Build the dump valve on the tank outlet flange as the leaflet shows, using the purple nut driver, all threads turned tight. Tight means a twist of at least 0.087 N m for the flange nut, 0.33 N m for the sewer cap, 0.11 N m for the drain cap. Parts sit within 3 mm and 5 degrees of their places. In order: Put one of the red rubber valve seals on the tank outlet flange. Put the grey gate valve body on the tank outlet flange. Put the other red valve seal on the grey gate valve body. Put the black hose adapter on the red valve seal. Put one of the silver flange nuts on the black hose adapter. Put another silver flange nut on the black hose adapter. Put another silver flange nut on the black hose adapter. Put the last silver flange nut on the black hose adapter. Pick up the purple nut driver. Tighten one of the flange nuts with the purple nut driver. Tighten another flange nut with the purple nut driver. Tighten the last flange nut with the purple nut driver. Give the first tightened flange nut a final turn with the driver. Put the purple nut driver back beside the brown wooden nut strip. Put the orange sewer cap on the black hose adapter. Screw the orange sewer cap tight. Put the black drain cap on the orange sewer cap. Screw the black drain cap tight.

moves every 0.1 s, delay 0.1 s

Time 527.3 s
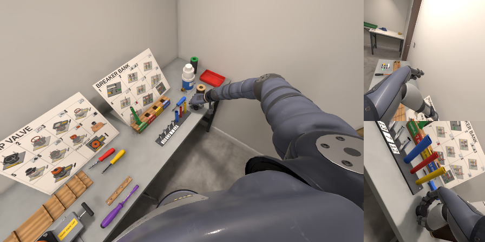C557 R526685396506597525403499525025t515526624i524566625m506566625r490540561l479540555e572581332 L374538276435554554564500577096t515512623i521394624m504394625r487393622l472396602e395487202 E478557

Rr500501498l500501498e504505496
Re505507495
Re505508495
Rr499501499l500501499e505508494
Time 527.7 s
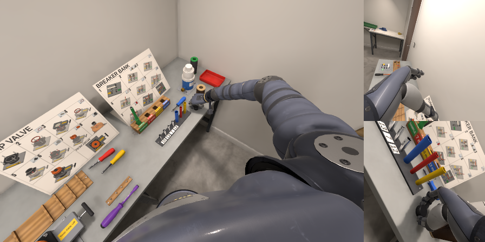C557 R526685396506597525403500524025t515526624i524566625m506566625r491541558l479540552e573583331 L374538276435554554564500577096t515512623i521394624m504394625r487393622l472396602e395487202 E478557

Re505509494
Re505509494
Rr500501499e505509494
R500501500e504510493
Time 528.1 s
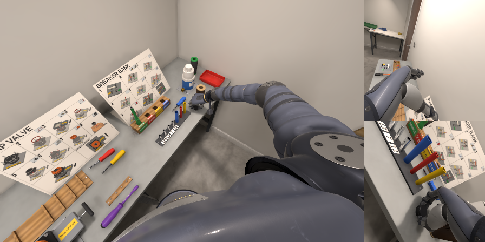C557 R526685396506597525403500524025t515526624i524566625m506566625r490541557l478541552e575586328 L374539276435554554564500577096t515512623i521394624m504394625r487393622l472396602e395487203 E478557

Re504511493
Re503511492
Re503511492
Re502512492
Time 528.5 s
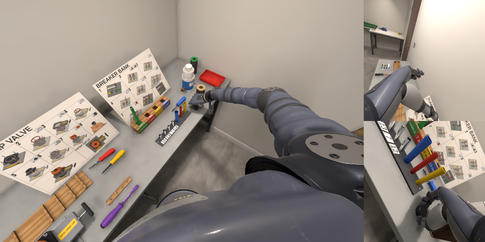C557 R526685396506597525403500524025t515526624i524566625m506566625r490542556l478541551e577590325 L374538276435554554564500577096t515512623i521394624m504394625r487393622l472396602e395487202 E478557

Re501512491
Re500513491
Re499514491
Re499514490
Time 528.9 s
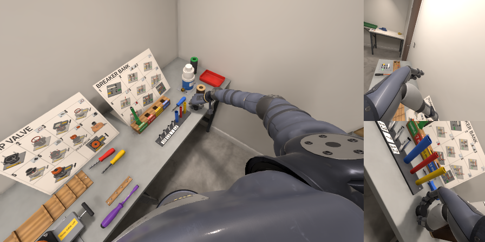C557 R526685396506597525403500524025t515526624i524566625m506566625r490542556l478541551e577595322 L374538276435554554564500577096t515512623i521394624m504394625r487393622l472396602e395487202 E478557

Re497514490
Re496514490
Re495514490
Re494515490
